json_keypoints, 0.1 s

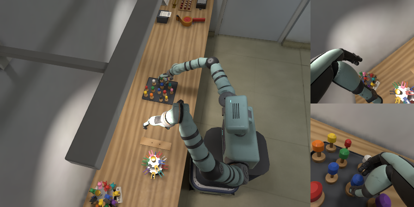R 544 -531 67, 14 35 -93, 92 -38 0, 37, tips 13 15 104, 18 64 105, 3 64 105. L 487 111 641, 0 0 -100, -100 0 0, 81, tips 13 10 103, 18 -89 104, 3 -90 105. Base. Camera 405 470 1498, 11 -49 -87, -99 -11 -6
{"right": {"points": [527.1, -572.2, 178.6, 517.5, -519.9, 67.4, 569.9, -541.6, 67.1], "thumb": [12.8, 14.9, 104.4], "index": [17.9, 64.1, 105.4], "middle": [3.2, 64.3, 105.3]}, "left": {"points": [487.0, 110.7, 760.6, 436.7, 110.8, 640.6, 537.3, 110.8, 640.6], "thumb": [12.7, 10.3, 103.3], "index": [17.8, -89.0, 104.3], "middle": [3.4, -89.5, 105.2]}, "base": [0.0, 0.0, 0.000]}

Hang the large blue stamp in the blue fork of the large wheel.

{"right": {"points": [526.7, -571.6, 173.2, 517.2, -519.4, 61.9, 569.6, -541.2, 61.6], "thumb": [12.8, 14.7, 104.4], "index": [18.1, 64.4, 105.4], "middle": [3.2, 64.1, 105.3]}, "left": {"points": [486.4, 110.7, 760.8, 436.1, 110.9, 640.8, 536.7, 110.9, 640.8]}}
